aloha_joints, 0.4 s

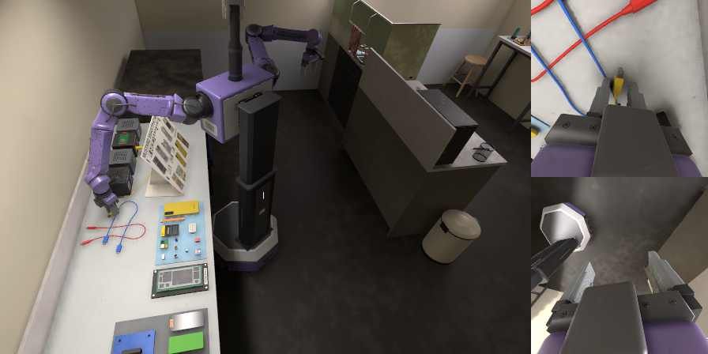R joints 112 20 -106 116 -146 107 8, 78 -613 326, 0 0 -100, 0 -100 0, 94. L joints 131 54 -54 91 48 -33 6, 170 672 18, 0 0 -100, 98 21 0, 32. Torso joints 831. Base. Camera -898 846 1154, 46 -54 -71, -72 -69 6
[2.278, 0.946, -0.934, 1.588, 0.837, -0.571, 0.102, 0.34, 1.959, 0.344, -1.856, 2.028, -2.555, 1.864, 0.132, 1.00, 0.831, 0.000, 0.000, 0.000]

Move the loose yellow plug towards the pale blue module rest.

[2.290, 0.948, -0.951, 1.587, 0.840, -0.580, 0.096, 0.34, 1.959, 0.344, -1.856, 2.028, -2.555, 1.864, 0.132, 1.00, 0.831, 0.000, 0.000, 0.000]
